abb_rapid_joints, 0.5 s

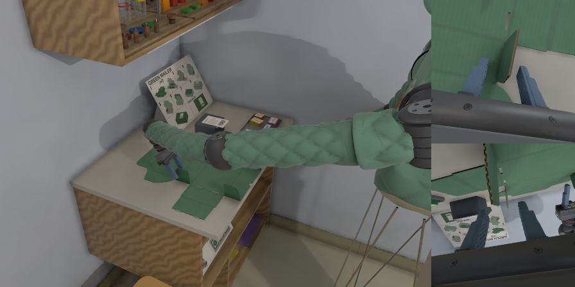R joints 10 45 -47 122 -17 -59 68, 667 -209 89, 87 4 -49, -4 100 0, 44. L joints 68 5 -87 34 92 -98 31, 900 34 47, -52 -2 -86, -4 100 0, 44. Torso joints 849. Base. Camera 151 1107 1048, 39 -74 -55, -88 -48 1
T_ROB_R: MoveAbsJ [10.4,45.2,-47.1,121.7,-16.7,-58.5,67.6], vmax, fine, tool0;
T_ROB_R: g_MoveTo 44.3;
T_ROB_L: MoveAbsJ [67.6,4.8,-86.6,33.7,92.4,-98.3,31.2], vmax, fine, tool0;
T_ROB_L: g_MoveTo 43.8;
Set_torso [848.6];
Set_base [0.0,0.0,0.0];

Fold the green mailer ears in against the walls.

T_ROB_R: MoveAbsJ [4.7,43.8,-46.1,120.0,-29.9,-53.6,73.7], vmax, fine, tool0;
T_ROB_R: g_MoveTo 0.0;
T_ROB_L: MoveAbsJ [67.5,4.0,-86.6,32.2,92.3,-98.6,30.4], vmax, fine, tool0;
T_ROB_L: g_MoveTo 0.2;
Set_torso [849.5];
Set_base [0.0,-0.2,-0.1];
